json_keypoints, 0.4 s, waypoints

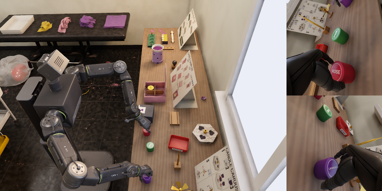R 563 -301 44, 20 -20 -96, 71 71 0, 47, tips 13 -1 105, 13 79 106, 5 36 62, -8 34 55, -18 33 50. L 552 42 45, 20 20 -96, -70 71 0, 32, tips 13 -9 105, 13 -69 105, 5 -38 53, -9 -35 47, -18 -35 43. Base. Camera 623 -893 1316, -6 71 -70, 100 4 -4
{"right": {"points": [538.8, -276.9, 159.6, 539.5, -324.3, 44.4, 586.6, -277.2, 44.6], "thumb": [12.9, -1.3, 104.9], "index": [13.0, 79.4, 105.8], "middle": [5.2, 36.4, 62.2], "ring": [-8.4, 33.6, 55.3], "little": [-18.3, 32.5, 50.1]}, "left": {"points": [527.5, 18.4, 159.6, 533.2, 61.0, 44.6, 570.0, 23.9, 44.5], "thumb": [12.5, -8.5, 104.6], "index": [12.7, -69.1, 105.5], "middle": [5.1, -37.6, 52.6], "ring": [-8.8, -35.2, 47.3], "little": [-18.4, -35.3, 42.5]}, "base": [0.0, 0.0, 0.000]}

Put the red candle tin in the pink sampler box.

{"right": {"points": [538.8, -276.8, 159.6, 549.8, -314.0, 44.5, 576.3, -287.5, 44.6], "thumb": [13.7, 17.2, 103.9], "index": [13.7, 61.2, 104.7], "middle": [5.2, 36.4, 59.2], "ring": [-8.3, 33.6, 52.3], "little": [-17.3, 32.5, 48.2]}, "left": {"points": [527.5, 18.5, 159.8, 538.5, 55.7, 44.7, 564.6, 29.4, 44.6], "thumb": [12.7, -21.4, 103.5], "index": [13.6, -56.3, 104.4], "middle": [5.1, -37.1, 53.3], "ring": [-8.5, -34.9, 47.7], "little": [-18.0, -34.9, 42.8]}, "base": [0.0, 0.1, 0.000]}
